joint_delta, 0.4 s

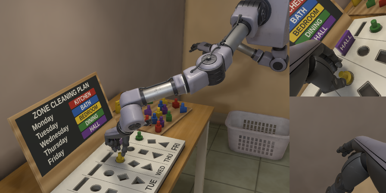R joints -13 18 128 155 49 -160, 482 -303 211, 52 -44 -74, 82 1 57, 96, tips 15 -12 123, 26 105 124, 5 106 125, -16 106 122, -40 102 103. L joints -1 63 50 109 -55 -75, 342 704 76, 3 -2 -100, -94 33 -4, 26, tips 15 -26 125, 22 -67 125, 5 -67 125, -11 -40 66, -27 -38 59. Torso joints 569. Base. Camera -326 1542 745, 51 -77 -38, -83 -55 0

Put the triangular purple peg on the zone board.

R500501500500500501500 L430538578541544543501t500499500i500500500m500500500r500500500l500500501 B500500500
